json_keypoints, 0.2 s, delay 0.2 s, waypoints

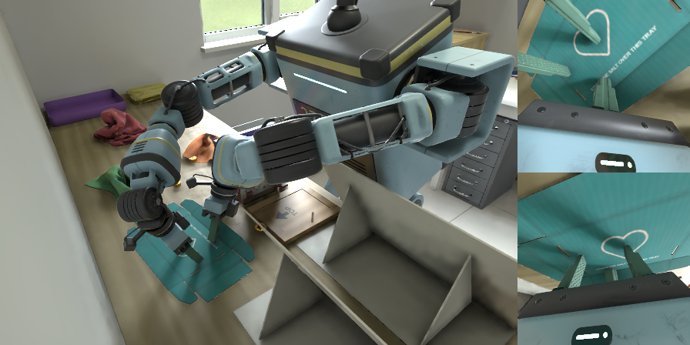R 488 -73 817, -42 -3 -91, 8 -100 0, 70. L 419 -81 817, 37 5 -93, -74 -60 -32, 0. Base. Camera 671 549 1434, -46 -71 -54, -83 56 -4
{"right": {"points": [538.1, -68.5, 925.5, 484.4, -27.9, 816.6, 491.4, -117.3, 816.7]}, "left": {"points": [374.5, -86.5, 928.8, 411.3, -86.8, 814.2, 426.0, -74.8, 820.6]}, "base": [0.0, 0.0, 0.000]}

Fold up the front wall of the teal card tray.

{"right": {"points": [535.3, -68.8, 915.4, 481.3, -28.4, 806.5, 488.6, -117.8, 806.6]}, "left": {"points": [373.8, -83.3, 953.3, 397.0, -89.5, 835.3, 412.5, -77.5, 839.4]}, "base": [-0.2, 0.0, 0.000]}
